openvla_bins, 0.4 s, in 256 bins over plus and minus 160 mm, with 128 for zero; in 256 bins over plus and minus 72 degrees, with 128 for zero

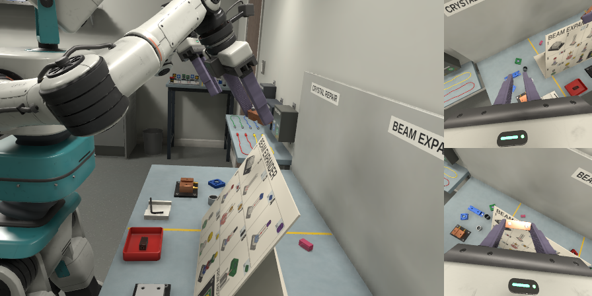R 77 -75 732, 46 74 49, 42 31 -86, 67. L -21 -174 1019, 48 87 12, -29 28 -92, 28. Base. Camera 497, 6 -95 -31

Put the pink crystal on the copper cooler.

128 128 127 128 128 128 113 128 128 128 128 128 128 56 124 129 104
